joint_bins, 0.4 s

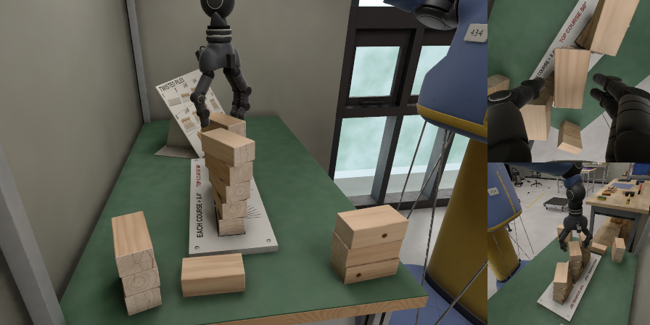R joints 119 35 -123 104 -69 19 -48, 768 -217 255, -1 0 -100, -91 -41 1, 85, tips 0 -55 177, 15 53 178, -15 53 178. Torso joints 644. Base. Camera 961 539 486, -29 -86 -43, -95 32 0

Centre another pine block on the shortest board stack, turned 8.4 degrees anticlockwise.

134 110 132 116 127 142 105 144 128 128 128 128 128 128 128 128 128 128 128 128 128
